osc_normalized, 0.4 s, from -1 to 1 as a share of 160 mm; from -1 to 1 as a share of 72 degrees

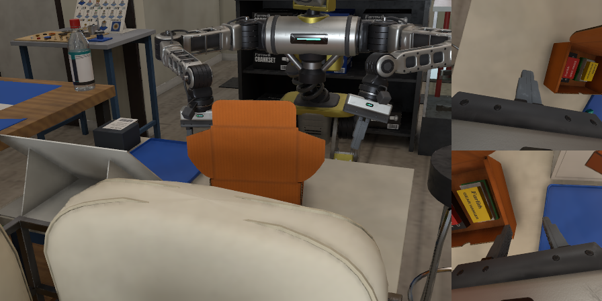R 502 -218 115, 0 0 -100, 21 -98 0, 56. L 458 190 151, 29 -21 -93, 12 -96 26, 0. Base. Camera 1684 283 640, -87 -32 -38, -33 94 -4

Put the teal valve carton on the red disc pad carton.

[-0.638, -0.328, -0.155, 0.002, 0.003, 0.061, -0.02, 0.000, 0.000, 0.000, 0.000, 0.000, 0.000, 1.00, 0.000, 0.000, 0.000]
